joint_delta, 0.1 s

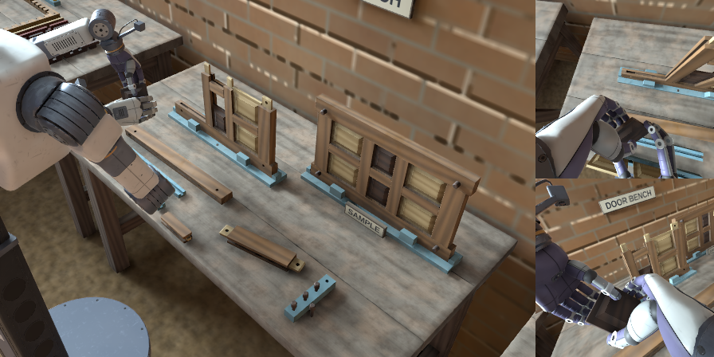R joints 25 5 -76 99 -50 -91 142, 501 78 179, 79 41 -46, 54 -81 21, 77, tips 15 -2 124, 21 89 125, 4 90 125, -13 96 122, -27 90 109. L joints 48 32 -49 102 58 -94 85, 522 92 203, -36 -50 -79, -76 -32 56, 36, tips 15 -21 124, 21 -72 125, 4 -72 126, -13 -73 122, -27 -75 109. Torso joints 740. Base. Camera -447 -1008 1098, 63 41 -66, 55 -84 1

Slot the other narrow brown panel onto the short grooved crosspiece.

R500500500500500500500485t500513501i500492500m500494500r500500500l500500500 L497499498501497503501501t500499500i500500500m500500500r500500500l500500500 B500500500
